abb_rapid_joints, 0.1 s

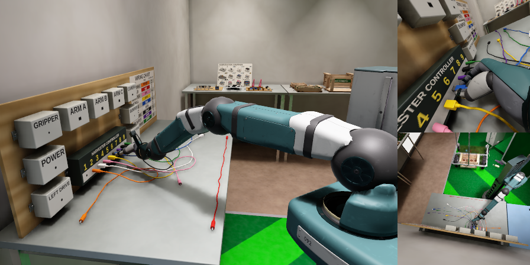R joints 76 81 46 -18 79, 302 -838 69, 75 -56 -36, -61 -79 -5, 3, tips 15 34 125, 16 59 126, 7 45 63. Torso joints 635. Base. Camera 520 231 491, -46 -83 -31, -87 49 -1
MoveAbsJ [76.3,80.5,46.0,-17.9,79.0], vmax, fine, tool0;
g_MoveTo 3.3;
Set_thumb [14.9,33.6,124.5];
Set_index [15.6,58.7,126.0];
Set_middle [6.8,45.2,62.6];
Set_torso [634.9];
Set_base [0.0,0.0,0.0];

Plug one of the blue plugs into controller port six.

MoveAbsJ [76.1,80.1,45.4,-15.4,77.5], vmax, fine, tool0;
g_MoveTo 0.0;
Set_thumb [17.7,50.0,119.3];
Set_index [18.6,40.8,119.2];
Set_middle [6.7,45.3,62.6];
